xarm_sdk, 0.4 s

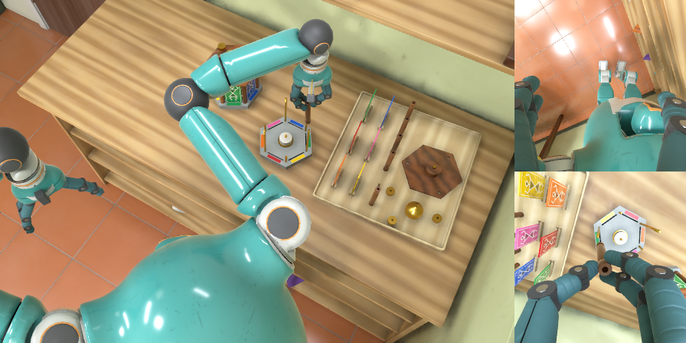R 344 -466 256, -1 -1 -100, 51 86 -1, 1, tips 0 -9 145, 12 12 147, -12 6 146. L 300 146 377, 0 0 -100, 0 -100 0, 126, tips 0 75 145, 12 -74 147, -12 -74 147. Base. Camera -225 -51 1257, 41 -19 -89, -47 -88 -3
right.set_servo_cartesian([343.7, -466.1, 256.0, -179.3, 0.0, 149.3])
right.set_gripper_position(9)
right.move_thumb(0.0, -9.3, 145.0)
right.move_index(11.5, 12.4, 147.3)
right.move_middle(-11.5, 6.0, 145.9)
left.set_servo_cartesian([300.0, 146.1, 376.9, -179.9, -0.1, 0.0])
left.set_gripper_position(850)
left.move_thumb(0.0, 75.1, 145.4)
left.move_index(11.5, -74.1, 146.5)
left.move_middle(-11.5, -74.1, 146.5)
base.move(0.0, 0.0, 0.0)

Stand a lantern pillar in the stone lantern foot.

right.set_servo_cartesian([417.8, -419.2, 203.3, -180.0, -0.2, 149.3])
right.set_gripper_position(0)
right.move_thumb(0.0, -6.3, 144.0)
right.move_index(11.5, 6.2, 145.2)
right.move_middle(-11.5, 7.0, 146.9)
left.set_servo_cartesian([299.9, 146.1, 376.5, -179.9, -0.1, 0.0])
base.move(0.3, -0.1, 0.0)
